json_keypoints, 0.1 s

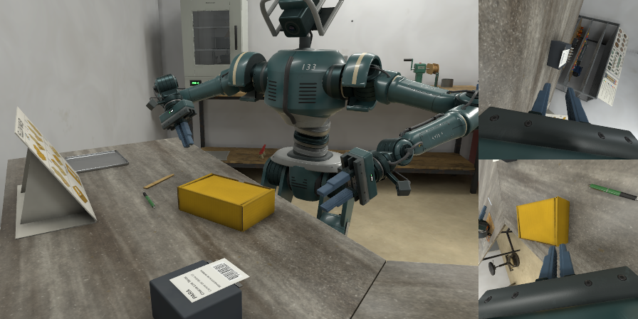R 420 -193 161, 22 58 -78, 20 -81 -55, 7. L 577 323 149, 85 -40 -33, 32 -9 94, 29. Base. Camera 1287 605 466, -78 -55 -30, -57 82 -1
{"right": {"points": [393.7, -263.3, 255.0, 417.8, -182.5, 168.6, 423.1, -204.5, 153.8]}, "left": {"points": [474.3, 371.2, 188.3, 584.5, 320.3, 171.9, 568.7, 324.9, 125.4]}, "base": [0.0, 0.0, 0.000]}

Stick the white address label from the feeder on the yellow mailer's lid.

{"right": {"points": [394.2, -260.9, 256.8, 417.9, -185.0, 166.0, 423.9, -207.0, 153.0]}, "left": {"points": [481.7, 388.3, 186.0, 593.4, 339.3, 173.8, 579.1, 343.5, 126.8]}, "base": [0.0, 0.2, 0.000]}
